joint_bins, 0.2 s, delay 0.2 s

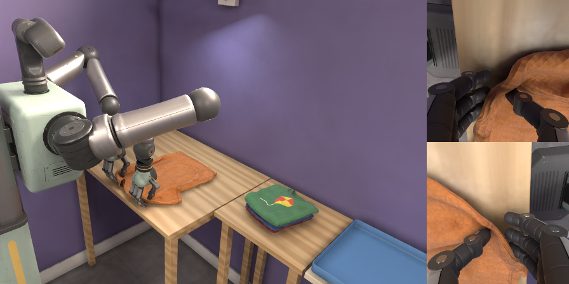R joints 110 27 -125 137 -55 -10 13, 344 -109 25, 5 8 -100, -100 1 -5, 18, tips 0 -19 145, 23 17 147, 0 17 147, -23 17 146. L joints 110 27 -126 137 -54 -9 12, 349 110 24, 4 -9 -100, 100 1 4, 18, tips 0 19 145, 23 -17 147, 0 -17 146, -23 -17 146. Torso joints 675. Base. Camera -227 -1021 788, 64 63 -43, 72 -69 6

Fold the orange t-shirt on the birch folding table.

128 126 129 129 127 129 131 51 128 127 128 128 129 128 128 129 128 128 129 128 128 128 128 129 128 130 128 53 128 129 128 128 127 128 128 127 128 128 127 128 128 128 128 128
